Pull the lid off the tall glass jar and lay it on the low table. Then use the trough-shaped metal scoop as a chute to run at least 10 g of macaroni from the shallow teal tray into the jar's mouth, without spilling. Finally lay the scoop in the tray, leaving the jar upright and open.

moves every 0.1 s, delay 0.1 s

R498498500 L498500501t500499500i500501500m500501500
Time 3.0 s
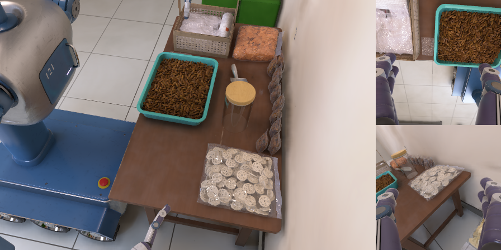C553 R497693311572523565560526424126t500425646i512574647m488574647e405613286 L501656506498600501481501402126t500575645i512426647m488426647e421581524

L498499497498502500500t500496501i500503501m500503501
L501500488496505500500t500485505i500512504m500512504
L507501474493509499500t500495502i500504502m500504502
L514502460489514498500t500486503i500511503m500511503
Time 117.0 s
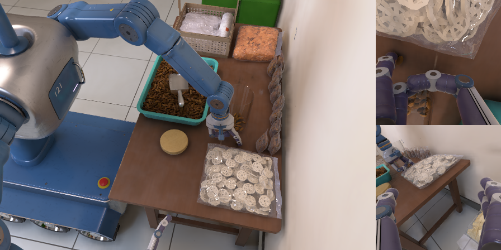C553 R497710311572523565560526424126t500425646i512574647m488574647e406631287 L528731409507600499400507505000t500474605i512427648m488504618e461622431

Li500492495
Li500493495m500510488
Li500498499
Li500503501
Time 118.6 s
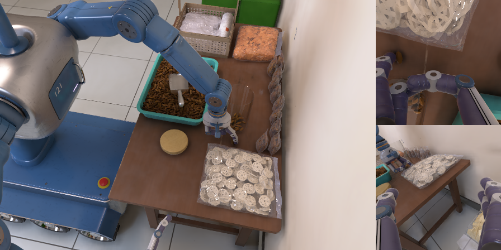C553 R497710311572523565560526424126t500425646i512574647m488574647e406631286 L524731411503600500400503507000t500474605i512426647m488505617e460620432

hold
Lt500499500i500501501m500510488
hold
L497500500
Li500501500
Li500501499m500510487
Li500501499
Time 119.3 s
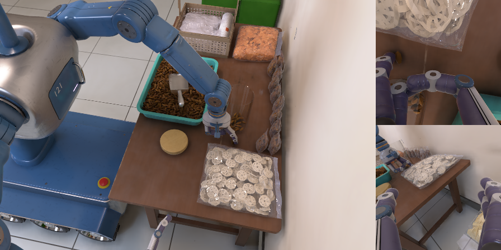C553 R497710311572523565560526424126t500425646i512574647m488574647e406631286 L524731411504600500400504507000t500473605i512426647m488505617e460620432

Li500502499
Li500502500
Lt500498501i500502502
Lt500498500i500503503
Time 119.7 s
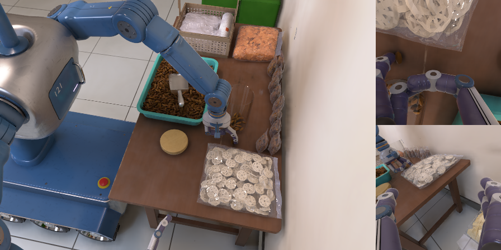C553 R497710311572523565560526424126t500425646i512574647m488574647e406631286 L524731411503600500400503507000t500474605i512426645m488505616e460620432

Lt500499499i500507504m500510488
Li500506504
Li500504503
Li500502501
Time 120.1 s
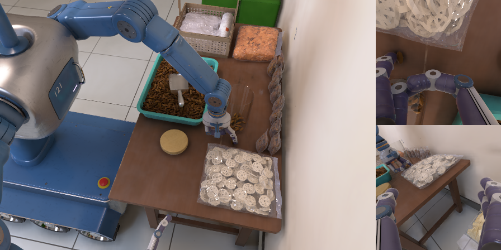C553 R497710311572523565560526424126t500425646i512574647m488574647e406631286 L524731411504600500400504507000t500474604i512428648m488505616e460620432

Li500500499
Li500492495
Lt500498500i500492495
Lt500498501i500493495
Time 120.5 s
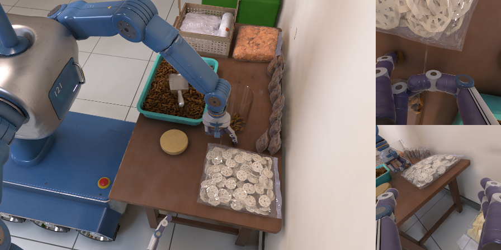C553 R497710311572523565560526424126t500425646i512574647m488574647e406631286 L524731411504600500400504507000t500474604i512426647m488506615e460620432

Li500498498
L499498500t500498500i500503501
L499495500t500498499i500505503
L500491499t500499498
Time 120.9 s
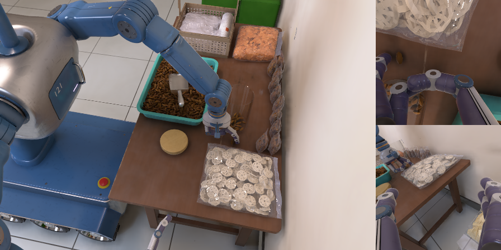C553 R497710311572523565560526424126t500425646i512574647m488574647e406631287 L524731411503600500400503507000t500474605i512421643m488505616e460620432

L503486498499501500500i500503502
L508483496499501501500
L515485494500501502500
L519489493500501502500
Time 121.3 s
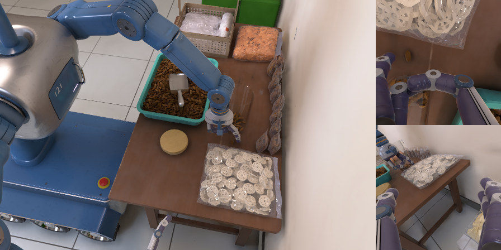C553 R497710311572523565560526424126t500425646i512574647m488574647e406631287 L526726410503600499400503508000t500474604i512425646m488506616e460619433

L515493494500500502500
L509495496
L503497499500500500500t500498499
hold
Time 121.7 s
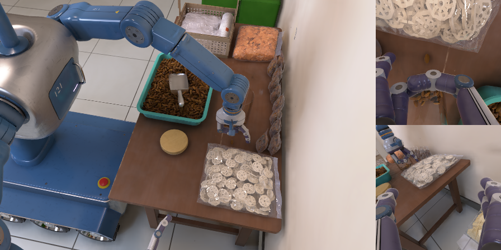C553 R497710311572523565560526424126t500425646i512574647m488574647e406631286 L534723407499600500400500508000t500474604i512426646m488506616e464627434

hold
Lt500514523i500508500m500500511
Lt500546541i500513500m500475531
Lt500546539i500512500
Li500511500m500477517
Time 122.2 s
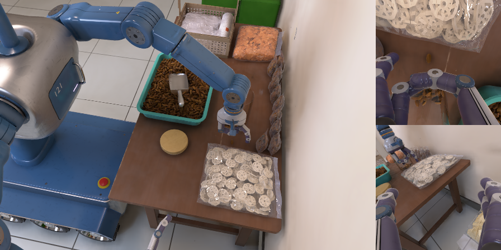C553 R497710311572523565560526424126t500425646i512574647m488574647e406631287 L534723407500600500400500508000t500478613i512434647m488503630e464627434

Li500511500
Lt500540502i500512500m500496501
Lt500532500i500511500m500499500
Lt500512499i500512500m500500499
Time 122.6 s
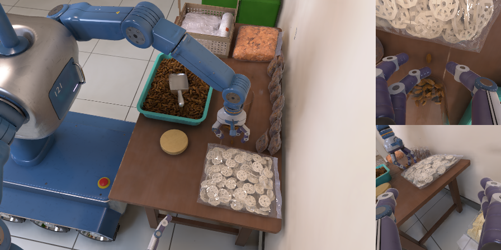C553 R497710311572523565560526424126t500425646i512574647m488574647e406631287 L534723407500600500400500508045t500527647i512447647m488481647e464627434

Lt500490499i500512500
Lt500488500i500512500
Lt500488500i500512500
Lt500488500i500512500
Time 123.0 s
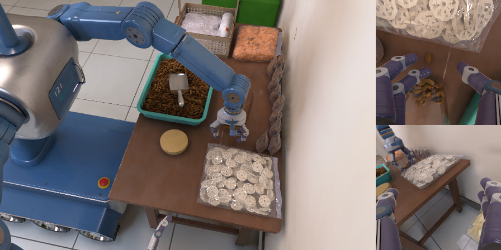C553 R497710311572523565560526424126t500425646i512574647m488574647e406631287 L534723407500600500400500508048t500536646i512461647m488481646e464627434

Lt500488500i500512500
Lt500494500i500513500
Lt500494500i500506500
Li500506500
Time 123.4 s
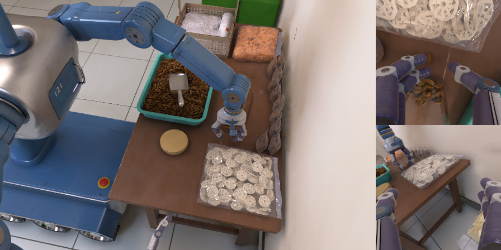C553 R497710311572523565560526424126t500425646i512574647m488574647e406631287 L534723407500600500400500508028t500524646i512475647m488481646e464627434

Lt500496499i500502499m500502500
Lt500495499i500503499m500504500
Lt500500499i500501500m500500501
Lt500501500m500499500
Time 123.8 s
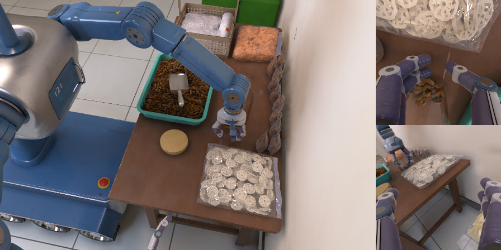C553 R497710311572523565560526424126t500425646i512574647m488574647e406631287 L534723407500600500400500508020t500519645i512481646m488482646e464627434

Lm500498500
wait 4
L498499501
hold
hold
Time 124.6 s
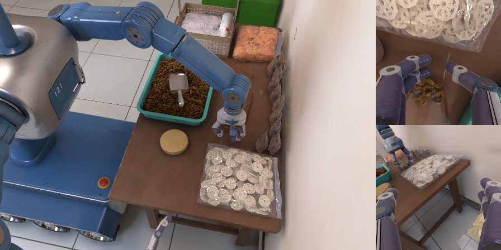C553 R497710311572523565560526424126t500425646i512574647m488574647e406631287 L534723407500600500400500508022t500520645i512481647m488481647e464627434

L498498500
L500500500500501500500
L502503500501502500500
L505506500501504500500
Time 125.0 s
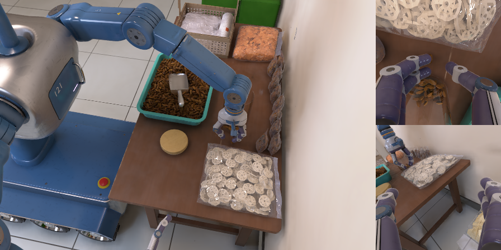C553 R497710311572523565560526424126t500425646i512574647m488574647e406631287 L535723407499600500400499509022t500520645i512481647m488481647e465628435

L507508500501505499500
L504509501501503499500
L500509501
L497507501
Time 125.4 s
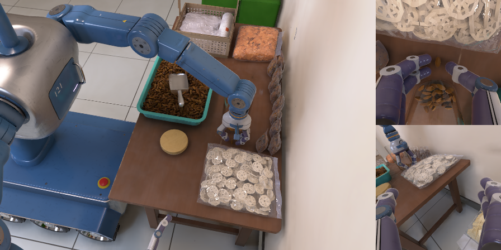C553 R497710311572523565560526424126t500425646i512574647m488574647e406631286 L539727407500600502401500514022t500520645i512481647m488481647e467636435

L496506501
L495504501
L495502501
hold
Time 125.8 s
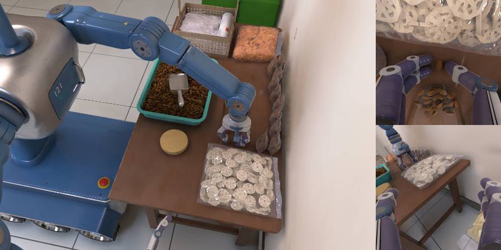C553 R497710311572523565560526424126t500425646i512574647m488574647e406631287 L539730407500600502401500514021t500520645i512481646m488481647e468639435

hold
L494500502t500496500i500504500m500505500
L494499502
L495499501m500505500
Lt500496500i500504500m500505500
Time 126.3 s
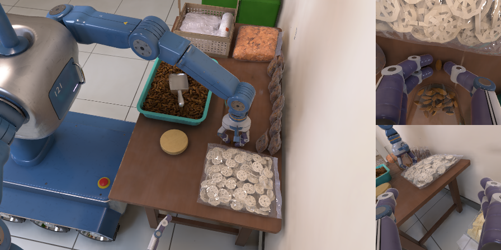C553 R497710311572523565560526424126t500425646i512574647m488574647e406631287 L539730407500600502401500514015t500517645i512484646m488485647e468638435

Lt500496500i500504500m500505500
Li500504500m500505500
Lt500496500i500504500m500505500
Lt500496500i500504500m500505500
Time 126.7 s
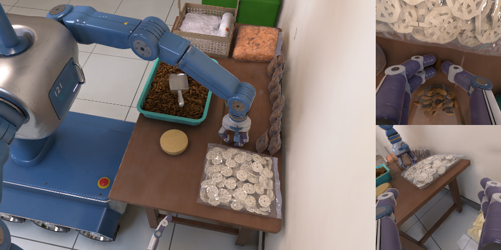C553 R497710311572523565560526424126t500425646i512574647m488574647e406631287 L539730407500600502401500514006t500513645i512488646m488490647e468639435

Lt500496500i500504500m500505500
Lt500496500i500504500m500505500
Lt500496500i500504500m500505500
Lt500496500i500504500m500506500
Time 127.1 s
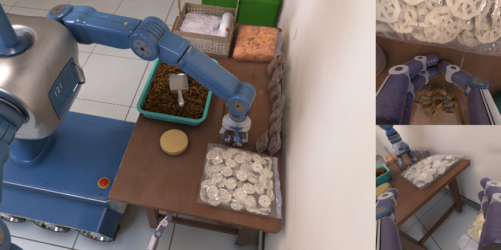C553 R497710311572523565560526424126t500425646i512574647m488574647e406631287 L539730407500600502401500514000t500508645i512492646m488495647e468639435

Lt500496500i500505500
Lt500495500i500505500
Lt500495500i500505500
Lt500496498i500503498m500504498
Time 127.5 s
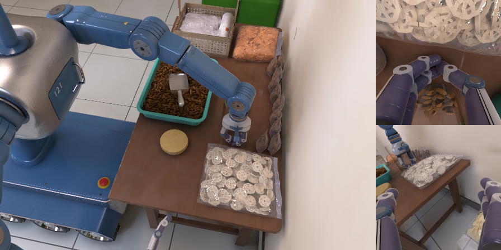C553 R497710311572523565560526424126t500425646i512574647m488574647e406631286 L539729407500600502401500514000t500505646i512496647m488499647e468639435

Lt500494497i500505498m500505498
hold
hold
hold
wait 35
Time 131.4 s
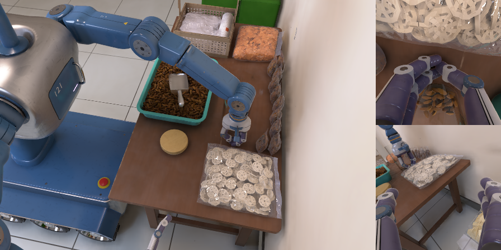C553 R497710311572523565560526424126t500425646i512574647m488574647e406631287 L539730407500600502401500514000t500504646i512497647m488500647e468639435

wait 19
L495498502
L495495502
L496493501
L496491501
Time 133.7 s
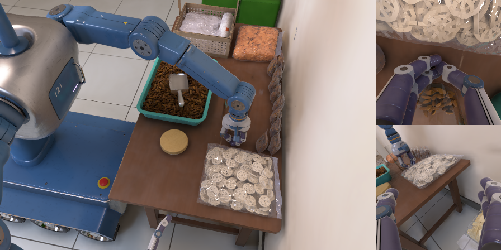C553 R497710311572523565560526424126t500425646i512574647m488574647e406631287 L539729407500600502401500514000t500504646i512496647m488500647e468638435

L496490501
L496490501500501500500m500504498
L496490501
L496489501
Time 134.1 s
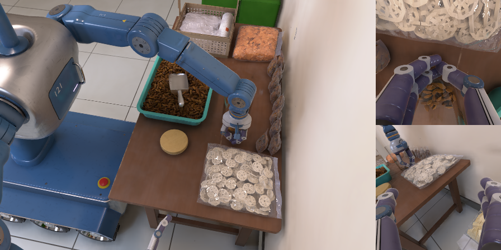C553 R497710311572523565560526424126t500425646i512574647m488574647e406631287 L539726407500600502401500514000t500504646i512496647m488500647e467636435

L496490501t500501500i500500499m500496500
L496492501
L496495501t500501500
hold
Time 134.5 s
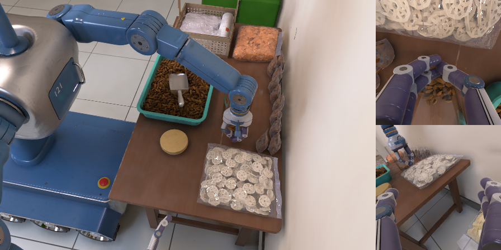C553 R497710311572523565560526424126t500425646i512574647m488574647e406631287 L539722407500600502401500515000t500505646i512496647m488498647e467633435

Lm500498500
Lt500500499m500499500
hold
Lt500499499i500502499m500500499
Lt500498499i500503499m500501499
Lt500497499m500501499
L495499501t500498499
L493499501t500502500i500498500m500497500
L490499502t500508500i500493500m500492500
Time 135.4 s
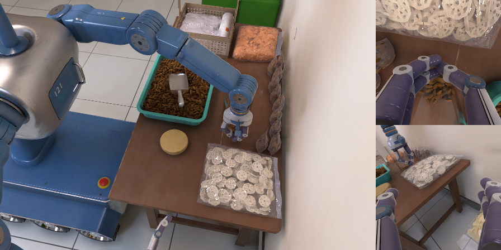C553 R497710311572523565560526424126t500425646i512574647m488574647e406631287 L539722407500600502401500514000t500505645i512496646m488497646e467633435

L485500503499499499500t500510501i500490500m500490501
L481501503
L481501503499500500500
L483501504499500500500m500498500
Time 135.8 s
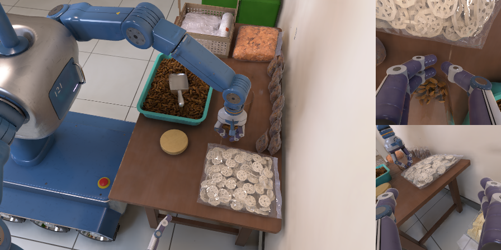C553 R497710311572523565560526424126t500425646i512574647m488574647e406631287 L534723408501600501401501513008t500514645i512488646m488488647e464626434

L486500503
L491499501
hold
hold
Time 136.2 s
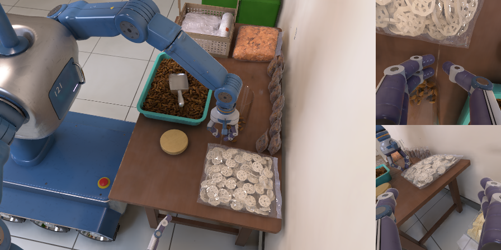C553 R497710311572523565560526424126t500425646i512574647m488574647e406631287 L529723409501600501401501513012t500515646i512486646m488486647e461621433

Lt500496500i500496500m500496500
Lt500476488i500487500m500487500
Lt500472482i500479504m500479504
Lt500473480i500479503m500479503
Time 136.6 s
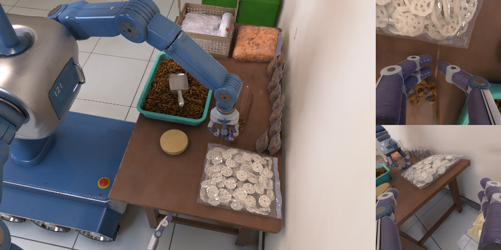C553 R497710311572523565560526424126t500425646i512574647m488574647e406631287 L529723409501600501401501513005t500502641i512479647m488479647e461621433

Lt500478477i500479502m500479502
Lt500484480i500478500m500478500
Lt500490486i500479499m500478499
Lt500497489i500483498m500482498
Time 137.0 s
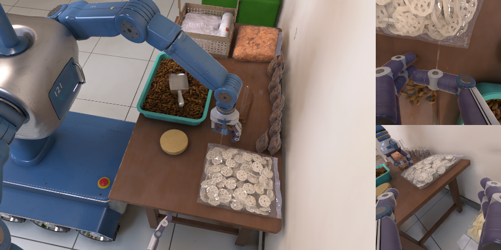C553 R497710311572523565560526424126t500425646i512574647m488574647e406631287 L529723409501600501401501513004t500474613i512452650m488452650e461621433

Lt500499494i500487498m500486498
Lt500501497i500490499m500489499
Lt500501496i500492499m500492499
Li500493499m500492498
